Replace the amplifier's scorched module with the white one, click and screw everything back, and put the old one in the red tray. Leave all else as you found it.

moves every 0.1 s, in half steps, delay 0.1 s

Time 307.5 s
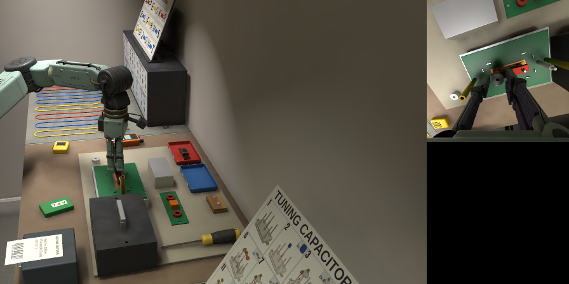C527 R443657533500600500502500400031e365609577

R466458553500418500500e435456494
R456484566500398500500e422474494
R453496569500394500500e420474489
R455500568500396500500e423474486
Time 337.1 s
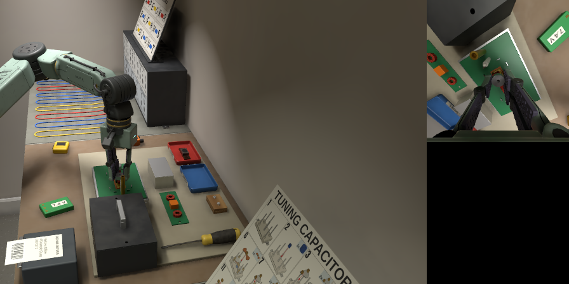C527 R447663519500600500410500543023e376609575

R498500499499618502500e506534507
R498500499500614500500
R498500499500618500500e505530504
R498500499499616502500e503520503
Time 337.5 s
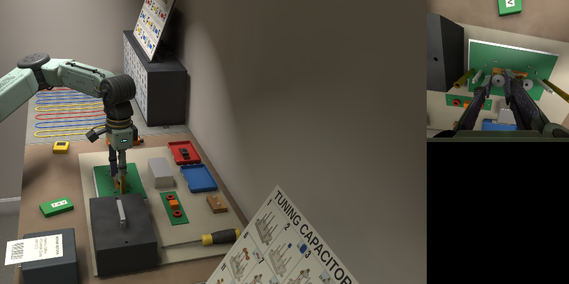C527 R447663519500600500476500597023e378616576

R497500501499614502500e498492499
R497500501500614500500e498496499
R497500501500616500500e502512501
R499500502500616500500e498494499
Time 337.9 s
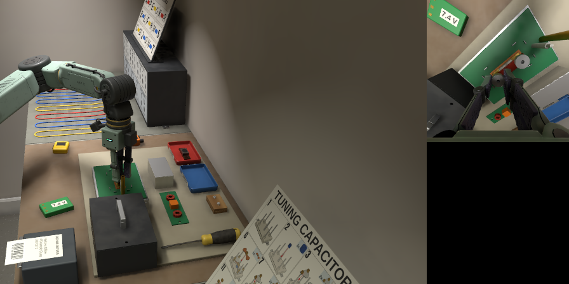C527 R447663519500600500558500581023e378617576

R499500502500616500500e496492500
R499500502500614500500
R499500502500614500500e501496498
R499500502500614500500e499486497
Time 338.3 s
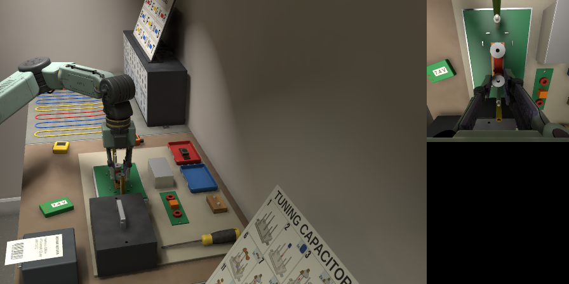C527 R447663519500600500600500508023e377616576

R499500502500616500500
R500500500500614500500e497496501
R500500500500616500500e496486500
R500500500500614500500
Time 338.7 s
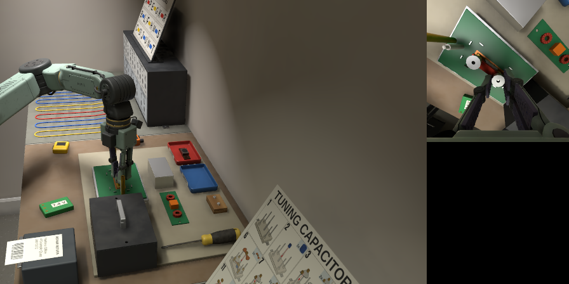C527 R447663519500600500569500428023e377616576

R500500500500614500500e500500500
R500500500500618500500e498490499
R500500500500616500500e503502499
R500500500500588500500
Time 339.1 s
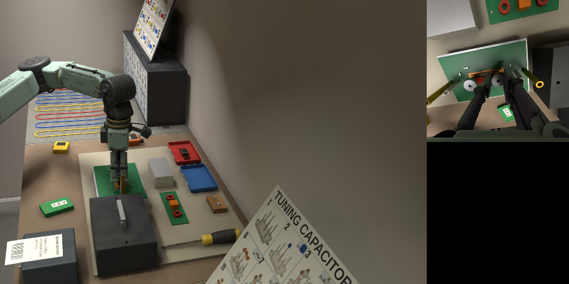C527 R447663520500600500491500400023e378616576

R500500500500544500500
hold
hold
hold
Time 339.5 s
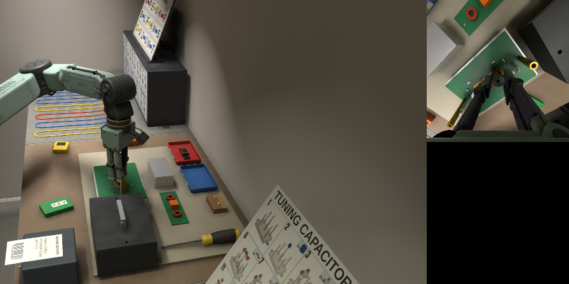C527 R447663520500600500462500408023e378618576

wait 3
R500502500
hold
hold
R500502500500500500510
R500502500500500500508
hold
hold
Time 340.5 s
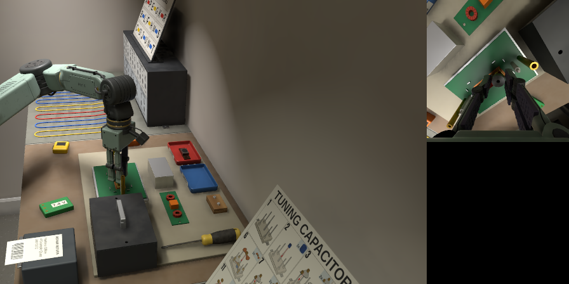C527 R447664520500600500461500408031e378618576

R500500500500474500500
R500500500500430500500e494480499
R498500499500402500500
R498498499500392500500e490468498
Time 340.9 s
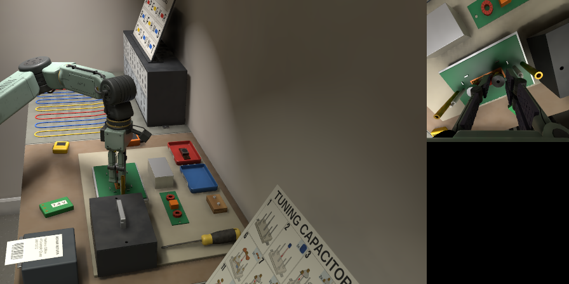C527 R447664519500600500505500400031e377615576

R500498500500388500500
R500500500500390500500e491468496
R500502500500390500500
R500500500500388500500e492466494
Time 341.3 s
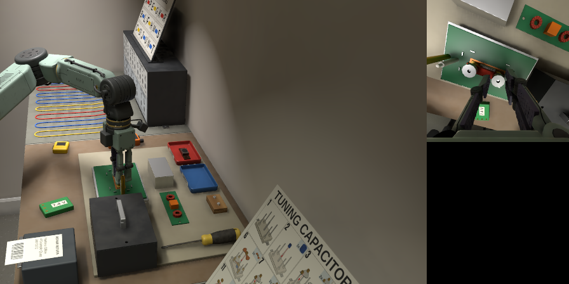C527 R447664519500600500578500437031e376608575

R500498500500388500500e491458492
R498500499500390500500
R498500499500388500500e491462490
R500500500500388500500e498484495
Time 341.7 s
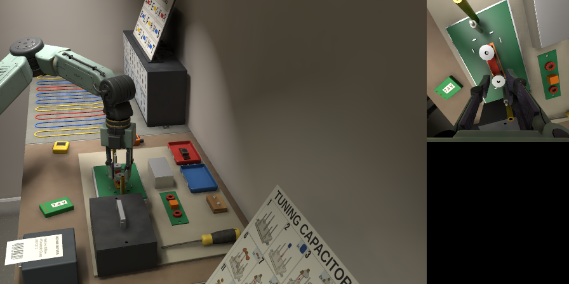C527 R447664519500600500599500516031e374600573

R500500500500390500500
R502500501500390500500e500498500
R500498500500386500500e504506500
R501500498500388500500
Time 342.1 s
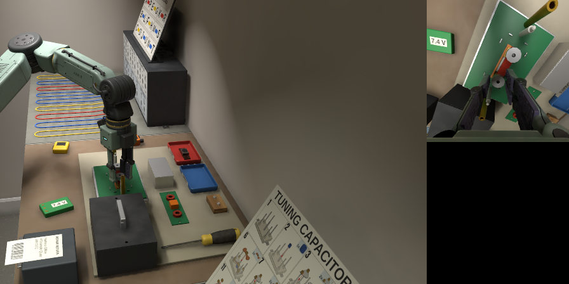C527 R447663519500600500554500584031e374599573

R501500498500412500481e500500500
R500500500500458500500
hold
R500500500500500500500
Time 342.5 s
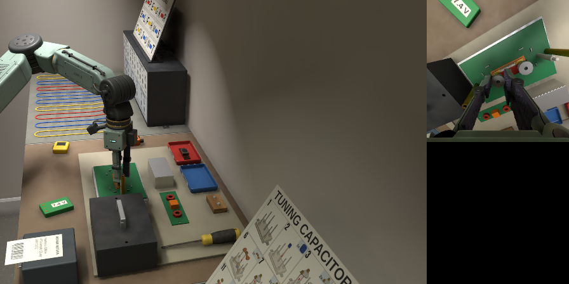C527 R447663519500600500518500598024e374599573

hold
hold
hold
hold
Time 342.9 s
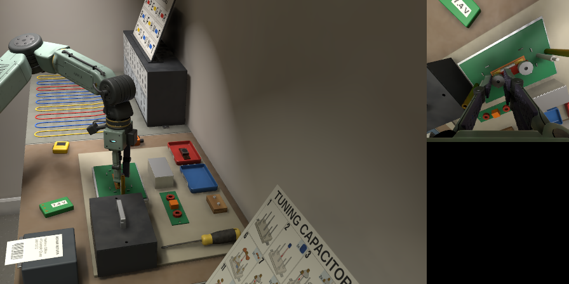C527 R447663519500600500518500598023e374599573

R500500500500524500500
R500500500500568500500
R500500500500598500500e507534509
R500500500500608500500
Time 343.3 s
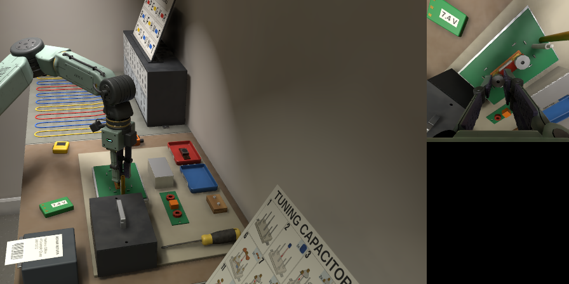C527 R447664519500600500557500582023e375604574

R500500500500610500500e505536509
R500500500500612500500
R500500500500612500500e507532505
R500500500500608500500
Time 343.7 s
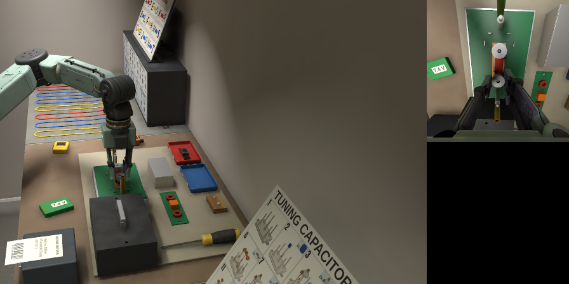C527 R447664519500600500599500513023e376612575

R500500500500608500500e505528504
R500500500499610502500
R500500500499608502500e506522502
R500500500500608500500e496490500
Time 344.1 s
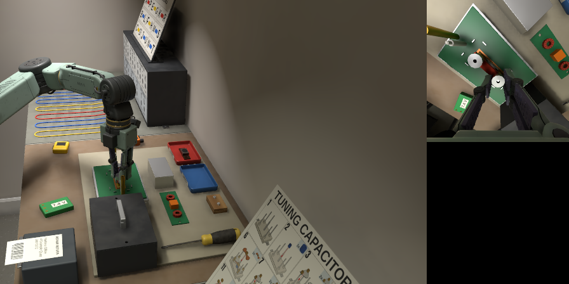C527 R447664520500600500577500436023e378618576

R498500499500602500500e496490500
R498500499500592500500e499508502
R500500500499586502500
R500500500499586502500e499502502
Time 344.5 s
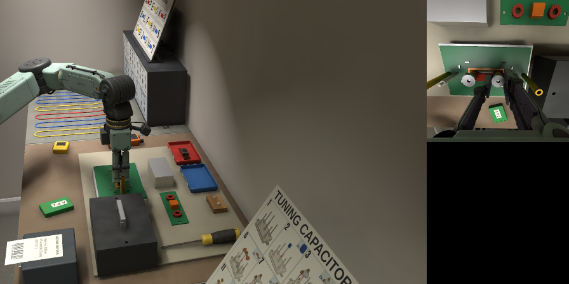C527 R447664520500600500525500403023e378617576

R500500500500566500500e491478500
R498500499500532500500
hold
R498500499500502500500
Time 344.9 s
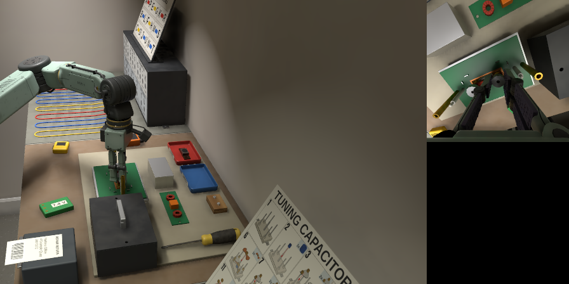C527 R447664519500600500487500401023e377616576

hold
R498500499500500500510
R498500499500500500508
hold
hold
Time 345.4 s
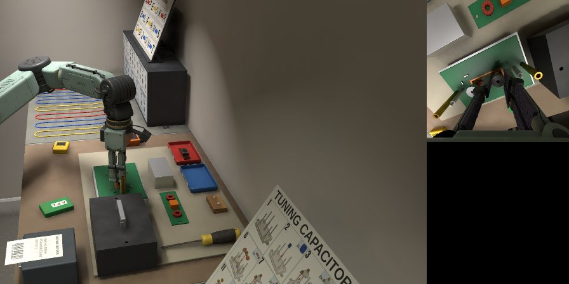C527 R447664519500600500487500401027e377616576

R501476503e499482497
R501430503500498500500e499456493
R510418513500474500540e500448489
R530444532500434500540e500454489
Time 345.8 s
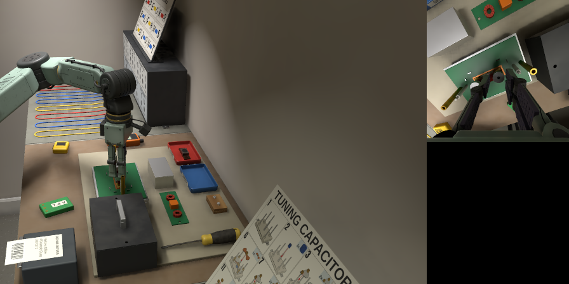C527 R447657520500600500487500401031e377611575

R545474548500404500540e500458489
R548492551500396500535e505466489
R547498553500392500500e507472490
R547500553500394500500e509474489
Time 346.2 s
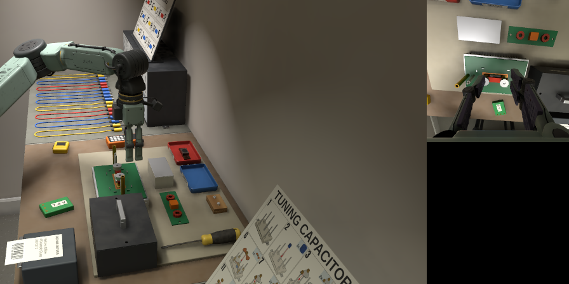C527 R455649529500600500548500412055e378602573

R548502556502392501500e512474488
R547502553503394499500e516478487
R547510553501394498500e518482488
R544524550501400498500e520490489
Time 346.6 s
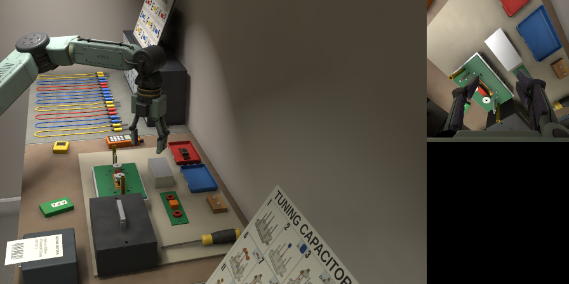C527 R466649542499600500599501483074e382596570

R535554539501422498500e519510497
R518586519501462498500e512532507
R504582506500486500500e504534511
R500542500
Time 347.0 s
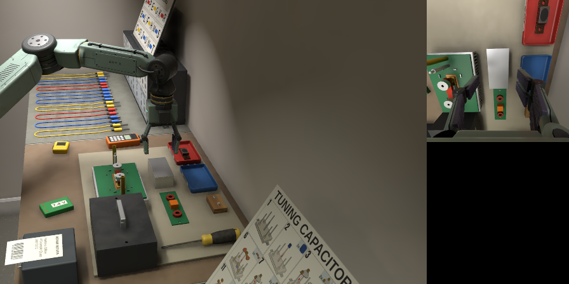C527 R472663549499600499595501530074e385601570

hold
hold
R498500499
R500512500
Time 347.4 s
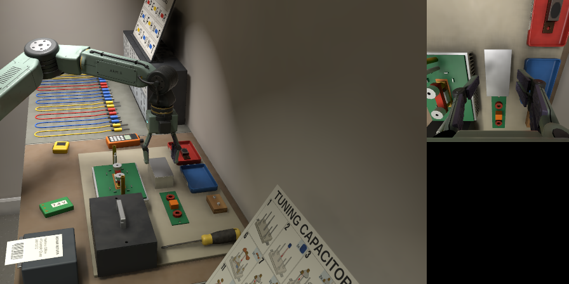C527 R472665549500600500595501530074e385601570

R500530500
R500546500
R500552500
R498538499e501510503
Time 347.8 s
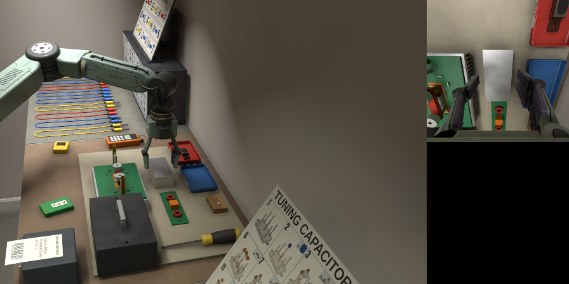C527 R472672549500600499595501530074e385606572

R500518500501502498500
hold
hold
R500498500500500500460
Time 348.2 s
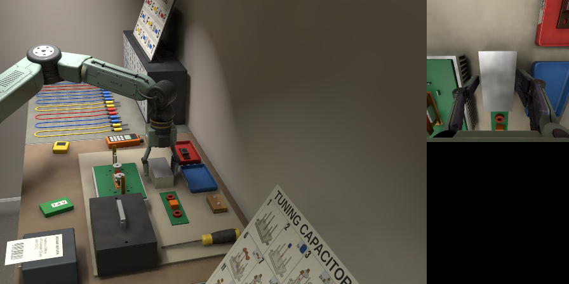C527 R472676549500600500596500529074e385606572

R500498500500500500460
R500500500500500500460
R500500500500498500460
R500500500500498500460
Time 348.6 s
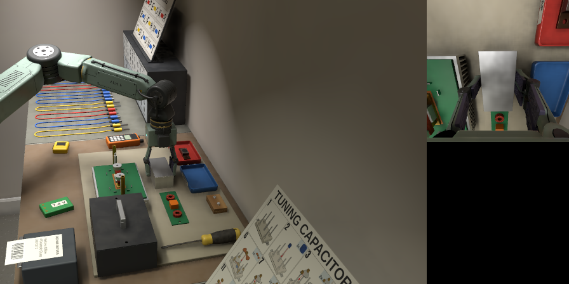C527 R472676549500600500595500530056e385606572

R500500500500500500490
R500500500500500500490
R500500500500500500490
hold
